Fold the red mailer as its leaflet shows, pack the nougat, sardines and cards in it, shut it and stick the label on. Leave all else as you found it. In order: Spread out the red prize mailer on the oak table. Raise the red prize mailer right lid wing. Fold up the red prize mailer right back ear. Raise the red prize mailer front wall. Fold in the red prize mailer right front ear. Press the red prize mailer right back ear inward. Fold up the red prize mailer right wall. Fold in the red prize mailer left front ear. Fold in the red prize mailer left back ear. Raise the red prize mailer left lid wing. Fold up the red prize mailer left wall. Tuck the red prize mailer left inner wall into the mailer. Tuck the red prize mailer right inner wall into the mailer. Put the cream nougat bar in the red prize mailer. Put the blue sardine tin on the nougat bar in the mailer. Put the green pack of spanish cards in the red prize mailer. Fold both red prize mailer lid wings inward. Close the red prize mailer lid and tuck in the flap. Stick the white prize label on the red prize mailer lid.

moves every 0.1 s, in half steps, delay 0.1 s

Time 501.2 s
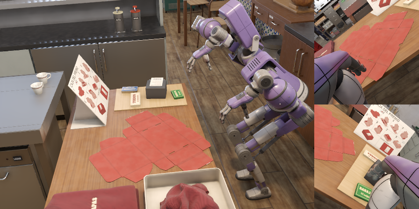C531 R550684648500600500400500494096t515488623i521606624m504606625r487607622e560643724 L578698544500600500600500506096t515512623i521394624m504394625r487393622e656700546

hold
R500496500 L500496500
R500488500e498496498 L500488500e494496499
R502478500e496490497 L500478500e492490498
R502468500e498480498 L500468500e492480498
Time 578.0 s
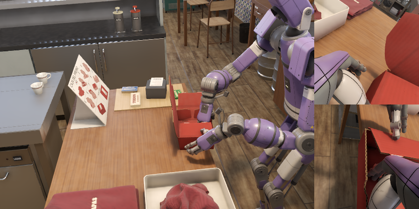C531 R553726568519593532452537421096t515492623i521606624m505605625r487607621e591687635 L533717531469556577577467555096t523506624i521394624m504394625r487393622e640700497

R503518508 L509514509491532513500t481500499
R501514508 L505516509478524516500t481499499
R499510508m497503502 L501518506468516519500t479499499
R493508505t500500501m497503502 L495520508466512517500t477498498
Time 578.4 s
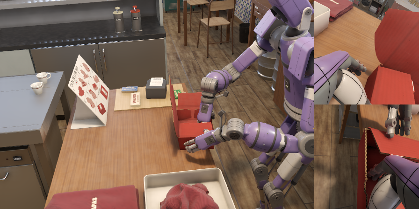C531 R553726569520592533452538421096t515492623i520606624m505606625r487607621e590687635 L533717532477561576588479543096t528509623i521394624m504394625r487393622e638698491

R483508504i501500500m496503502 L489524507473508511500t473497498
R472508503t500498500m496503501 L479526506481504508500t471495498
R462508500 L471528505
R460510500 L462512498t479493498
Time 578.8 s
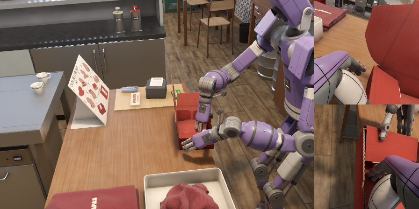C531 R549725569521592534453540421096t516489623i521605624m504604627r487607621e588685633 L529718533478568570590487541096t514515621i521394624m504394625r488393622e634697492

R460510500m496506499 L463512492t485490500
R460510500t499503500m496507499 L463512492t489487502
R462510500t499504500m497507498 L465512492
R476510501 L477512494t493486504
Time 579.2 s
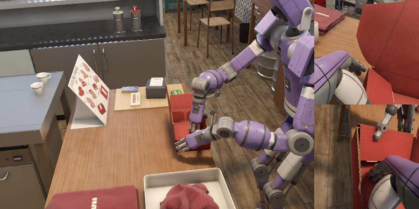C531 R541725568521591535453541422096t516491623i521606624m503605626r487607621e584683629 L522719532477568570590487542096t512520619i521394624m504394625r488393622e628696493

R490510503m498506498 L488510497t495486504
Rt498500500m499506499 Lt495486504
hold
Lt493488502
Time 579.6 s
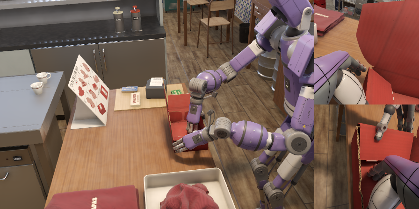C531 R540725568521591535452541422096t516492623i521606624m503606625r487607621e584682629 L521719532477568569590488542096t515516621i521394624m504394625r488393622e627696493

Rm500506499 Lt495490502
R498510502 Lt495491501
Rm500505500 Lt495494501
Rm500505500 Lt495494500
Lt495494501
hold
Rm500506500 Lt495494501
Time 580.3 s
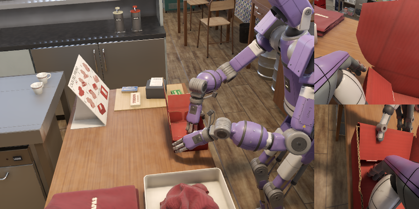C531 R540725568521591535452541422096t516491623i521606624m503606625r487607621e584682629 L520719532477569569590489542096t518513622i521394624m504394625r488393622e627696494

hold
Rm501506500
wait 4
Rm501506499
hold
hold
hold
R505476507489498505500
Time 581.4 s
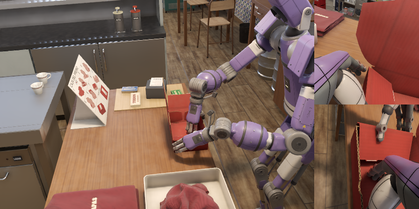C531 R540725568521591535452541422096t516491623i521606624m504606625r487607621e584682629 L521719532477569569590489542096t518512622i521394624m504394625r488393622e627696493

R509442511476498514500t498506502i500497501m501502499r500497500 Lt493495501
R503424508470492517500t500501502i500499501m500497500r500498500
R496428504474486517500t500501502i500495501m499491501r500495500
R486442497480478514500m499492501r500497500
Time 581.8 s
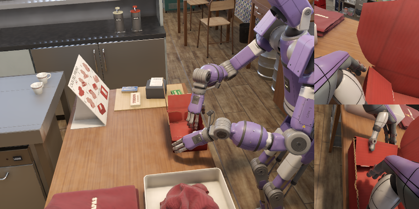C531 R540712569509598518453520414096t514493624i521602625m504607625r487603621e587683638 L520719532476569569590489542096t518510623i521394624m504394625r488393622e627696493

R477452488485474512500t501503500i500499500m500497500r500497500
R471464471485470510500i500501499m500495500r500495500
R471476451487466509500t500503500i500500499m500495500r500494500
R471494429489464509500t500503499i500496498m500495500r500494500
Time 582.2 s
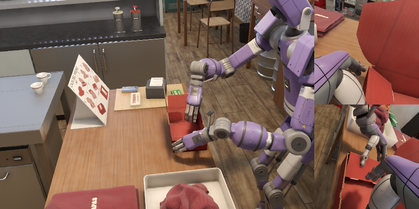C531 R535704563498600508471507404085t515496625i521595627m504599625r487597621e583679637 L520719532476569569590489542096t518510623i521394624m504394625r488393622e627696493

R473506411489464507500t500504500m500494500r500494500
R472516399489464505500t500504500i500497498m500495500r500494500
R474522401489466505500t500505500i500495499m500493500r500494500
R481540428485474505500r500494500
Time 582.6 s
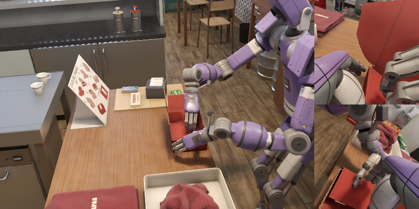C531 R529706543493600499497499400075t515501625i521590625m504592625r488590621e577676621 L520719531477569569590489542096t518511623i521394624m504394625r488393622e627696493

R490558461484484502500t500506500i500495500m500493500r500494500
R497568486488494501500i501498500r500495500
R503568492496498502500t500507500i501497500m500493500r500495500
R507556493506500501500t500509500i501496500r500495500
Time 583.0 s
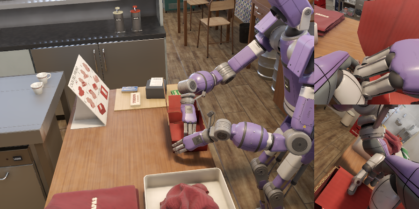C531 R526717538492599489504489401061t515508625i520582626m504585625r488583621e579679617 L520720531476568570590489542096t516509623i521394624m504394625r488393622e627696493

R507542491514500501500t500506500i501501500m500493500r500495500 Lt495497500
R507530491518500502500t500504500r500501500
R509528491520500502500t500506500m500493500
R509532489516500502500t500510500m500495500
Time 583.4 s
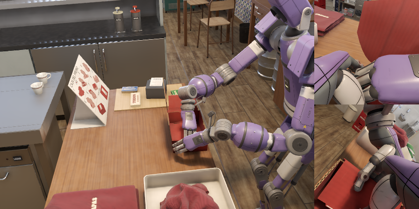C531 R526723536492600497503497400049t515515625i520581626m504578625r488582621e579678613 L521720531476568570590489542096t516508623i521394624m504394625r488393622e628696493

R511536489512498501500t500511500m500499500 L498496502
R511540489508498501500t501509498i501492499m500497499r500498500 L498474496t495498500
R511540491506498499500t500501499i501495499m500499499r500499500 L498450482
R508532497t500502499i500493499m500494499 L498444445t501499501
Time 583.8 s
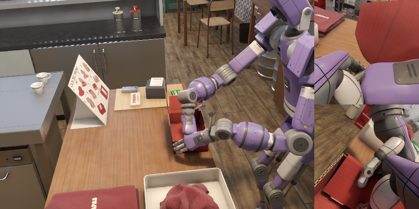C531 R527728535494600500503500400037t515524623i521576625m504576625r488581621e579677609 L521716530476568569590490542096t508507622i521394624m504394625r488393622e628696492

Rt500503500i500498501m500494500r500499500 L507456416494502497500t505500501
Rt500503500i500497500m500497500 L525476430488510497500t506498501
Rt501504500i500497500m500497500 L542488462480518496500t505498501
Rt501506499i500495499m500496499r500499500 L553498494472524495500t503502500
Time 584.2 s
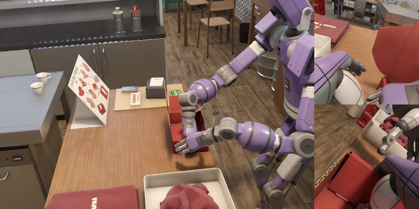C531 R527730534493600501504501400033t515525624i521573625m504573625r488580621e579678609 L526711517481573565593492537096t514507623i521394624m504394625r488393622e630691481

R502504504t501507499 L558502506470526495500t501504500
Rt501508498i500495499m500495499r500499500 L555504510470526495500t500504500
Rt501508498i500495499m500495499r500498500 L552506507470528495500
Rt501509498i500494499m500494499 L550508507470528495500
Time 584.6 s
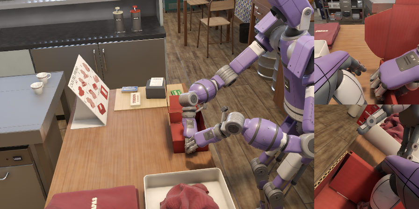C531 R528730534493600502504502400026t515528623i521570624m504570624r488579621e579678609 L538712518494587550598495520096t515512623i521394624m504394625r488393622e634686474

Rt501509498r500498500 L548508507473528493500
Rt501510498i500495500m500495500r500498500 L544508507473528493500
Rt501511497i500494499m500494499r500498500 L542510504472530495500
Rt501513497i500492499m500493499r500498500 L538510506472528495500
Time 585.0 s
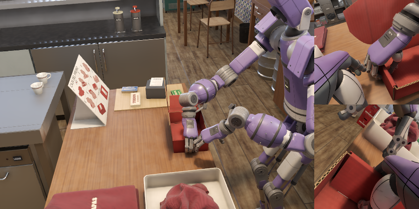C531 R528730534493600502504502400023t515530623i521568625m504568625r488577621e579678609 L548714518506595531600493501096t515512623i521394624m504394625r488393622e635682469

Rt502514496i500491498m500492498r500497500 L537510514472528495500
Rt502516496 L535508534472528495500
Rt502517495i499490498m501491498r500497500 L531508550473528493500
Rt502519494i499489497m501491497r500497500 L519504548480520496500
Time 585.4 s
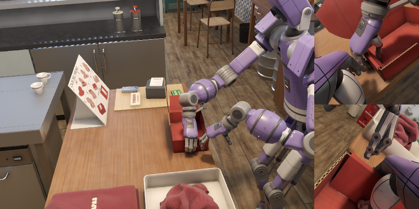C531 R528730534493600502503502400022t515530623i521568625m504568625r488574621e579678609 L555716524514599509598488482096t515512623i521394624m504394625r488393622e630682470

Rt502520493i499488497m500490497r500497500 L506500535490510497500
Rt502522493i500488497m500490497r500497499 L503500526
Rt503523492m500490497r500497499 L500502522
Rt504524491i500490497r500497500 L501502514
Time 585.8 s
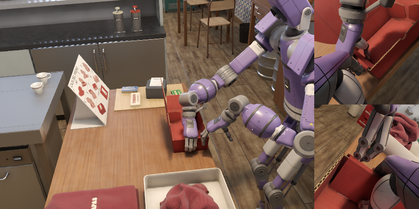C531 R528730535493600502503502400017t514532623i521563624m504564625r488570621e579678609 L556716529515599503597486479096t515512623i518394624m504394625r488393622e627684473

Rt504525490i499490497m500491497r500498500 L501502508
Rt504524491i499489497m500490497r500498500 L502502504502502500500i504500500
Rt504522491i499489496m500490497r500497500 Li505500500
Rt504520492i500490497m501491497 Li504500500
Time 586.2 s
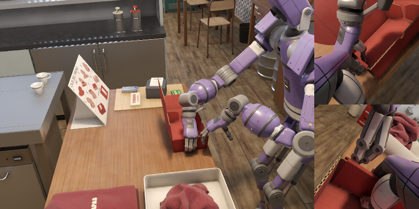C531 R528730535493600502504502400004t514540621i520558623m504560624r488567621e579678609 L556716529515599503597486479096t515512623i520395624m504394625r488393622e627684473

Rt504522490i500489496m501490496r500497500
Rt504522491r500497500
Rt504517493i500493497m500491497r500498500
Rt503513495i500495499m500493498 L500500502
Rt503511496i499497499r500499500
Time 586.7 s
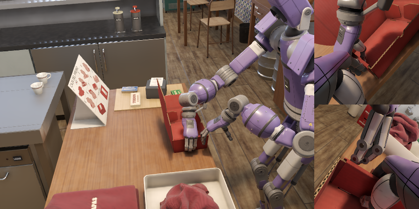C531 R528730535493600502504502400005t515539622i521558624m504560624r488563621e579678609 L556716529515599504597486479096t515512623i522394624m504394625r488393622e627684473

Rt503509497i499498500m500494498
Rt502508497i499499499m500495498
Rt502507498i500499500
hold
Li501501500
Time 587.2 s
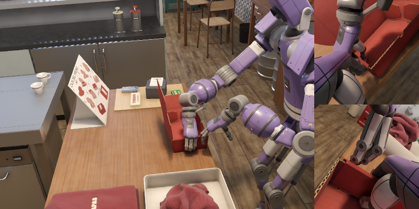C531 R528730535493600502504502400006t515537623i520558624m504559624r488563621e579678609 L556716530515599504597486479096t515512623i522394624m504394625r488393622e627684473

Li501502500
Rt503518493i500494498m500492497r500499500 Li501502501
Rt505528487i500488495m500489496r500497499 Li501504501
Rt505529486i499488495m501489495 Li500504501
Ri499488495m501488495r500497499 Li500504501
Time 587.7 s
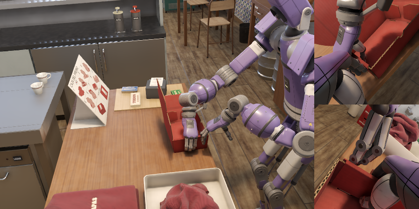C531 R528730535493600502504502400004t515539623i521557624m504559625r488562621e579678609 L556716530515599504597486479096t515512623i522398625m504394625r488393622e627684474

Rm501487494 Li500504501
hold
hold
hold
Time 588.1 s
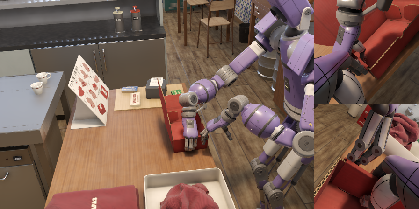C531 R528730535493600502504502400004t515539623i520557624m505559625r488562621e579678609 L556716530515599504597486478096t515512623i521403626m504394625r488393622e627684473

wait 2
Li499500500
R500500500
Li499501500
R500498500
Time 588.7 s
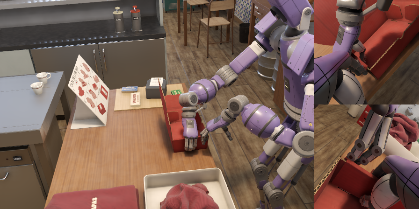C531 R528730535493600502504502400004t515539623i520557624m505559625r488561621e579678609 L556716530515599504597486478096t515512623i520404626m504394625r488393622e627684473

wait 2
Li501500500
Rt504522490i500491497m500489495
Rt503518493i500494498m500491496r500499500
Rt503514495i500495499
Rt502512496i500497499m500492497
Rt502511496 Li501501501
Rt502510497i500498499m500493497
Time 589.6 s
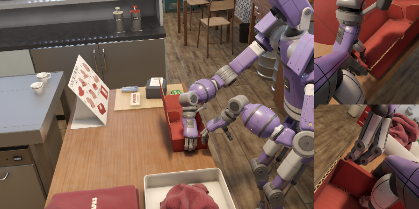C531 R528730535493600502504502400005t515538623i521558624m504559625r487561621e579678609 L556716530515599504597486479096t515512623i521404626m504394625r488393622e627684473

Rt502509497i500499500r500500501
hold
Rt502512496i500497499r500499500 Li500499499
Rt503522490i499491496m501490495r500496499 Li500498499
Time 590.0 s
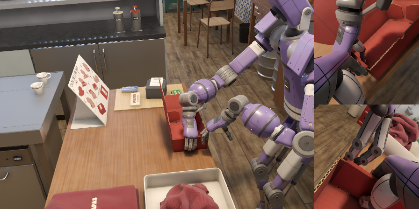C531 R528730535493600502504502400005t515538623i521558625m504559625r487561622e579678609 L556716530515599504597486479096t515512623i521405627m504394625r488393622e627684473

Rt504529486i499487495m501488494r500495498 Li500496499
Rt504529485 Li500499500
Rt505529485m501487493 Li500499500
Li500498500
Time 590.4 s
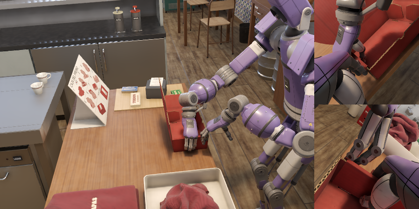C531 R528730535493600502504502400004t515539623i520557624m504558625r487560621e579678609 L556716530515599504597486479096t515512623i520404627m504394625r488393622e627684473

Ri500487495
Li501497499
Li501497499
Li501495498
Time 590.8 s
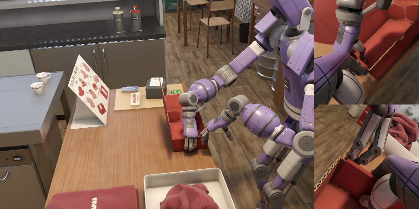C531 R528730535493600502504502400004t515539623i521557624m504558625r487560621e579678609 L556716530515599504597486479096t515512623i520403626m504394625r488393622e627684473

hold
Li501496499
Li501499500
Rt504526488i499489496m500488494r501497499 L498496502498500500500
Rt503521491i499492497m500489495 L496480500492496495500
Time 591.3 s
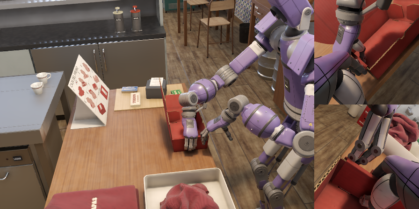C531 R528730535493600502504502400004t515539623i521557624m504558625r487560621e579678609 L556716529515599504597486479096t515512623i520402626m504394625r488393622e626684474

Rt502518493i500494498m501490496r501498500 L494462499487494493500
Rt502515494i500496498m501491496r500499500 L491456505479496490500i501500500
Rt502513495i500497499 L491468513473498487500i501498500
Rt501512496m500492496 L492490517481500490500i500494499
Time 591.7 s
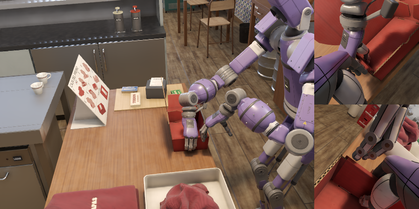C531 R528730534493600502504502400004t516539623i521558625m504558625r488559621e579678609 L555709530521598493596478484096t515512623i521401626m504394625r488393622e615683479

Rt500510497r500499500 L496512518i500494498
Ri500496499m501493497 L499526510
L500528504500500500500i500498499
Rt500510497i500497499r500499500 L502528498
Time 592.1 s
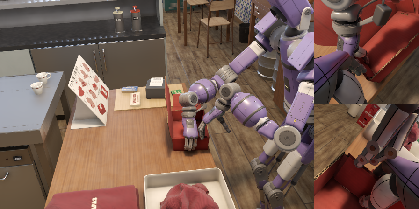C531 R528730535493600502503502400005t516538624i521559625m504558625r488558621e579678609 L554710533522597488596476485096t515512623i520398625m504394625r488393622e613684481

hold
hold
Rt500509497r500499500 L502520496i503495499
L502506496i503494498
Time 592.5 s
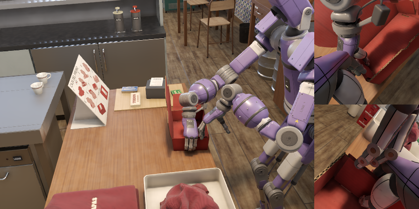C531 R528730535493600502503502400005t516538624i521559625m504557625r488558621e579678609 L554711533519597488597479485096t515512623i520399625m503394625r488393622e614684481

L502488496i503493498
Ri500498499m500494497 L500470498
L500460500i500499500
L500472500i499502501
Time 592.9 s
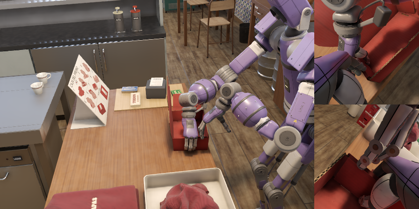C531 R528730535493600502503502400005t516538624i521559625m504557625r488557621e579678609 L554707532523597487596475485096t515512623i523391623m504394625r488393622e611683482

L500490500
Li499502501
hold
Rt499510496r500499500
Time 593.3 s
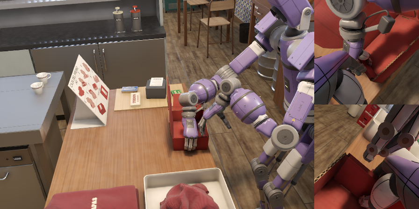C531 R528730535493600502503502400005t516538624i521559624m504557624r488557622e579678609 L555704532524596487596474485096t515512623i521394624m504394625r488393622e610682482

hold
hold
L502502500
hold
L502500500
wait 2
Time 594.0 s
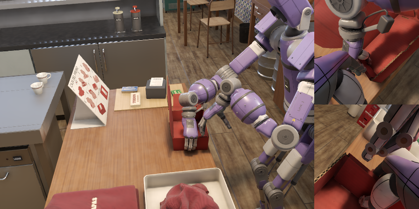C531 R528730535493600502503502400005t516538624i521559624m504557624r488557622e579678609 L555704532524596487596474485096t515512623i521394624m504394625r488393622e610682482

Rt499505498i500499500m501497499 L509488473e509488475
Rt500499500i500499500m500499500 L515478451e521480456
Ri500501500m500501500r500501500 L512482459
Rt500499500i500502500m500502500r500502500 L506494485
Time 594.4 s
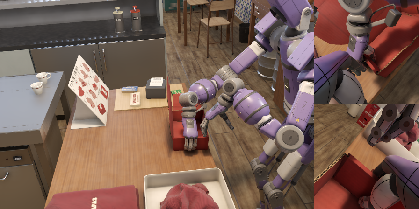C531 R528730534493600502503502400007t516535624i521559625m504557625r488557621e579678609 L557701526523596487596475485096t515512623i521394624m504394625r488393622e613679476

R500494500t500499500i500503500m500503500r500503500
R500480500500498500500t500501500i500501500m500500499r500501500
R498452500t500495500i500505500m500505500r500506500
R498428502500498500500t500496500i500504500m500504500
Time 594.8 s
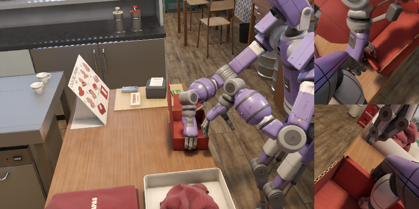C531 R528725534493600502504502400011t516535624i521562624m504560624r488560621e578677610 L557701526524596487596474485096t515512623i521394624m504394625r488393622e613679476

R498422518498500500500t499490500i500509501m500509501r500510500
R496428542496504500500t499496500i500504501m500503501r500504500
R492440572494512501500t500492500i500508500m500507500r500507500
R490458593492518501500t500497500i500503500m500502500r500502500
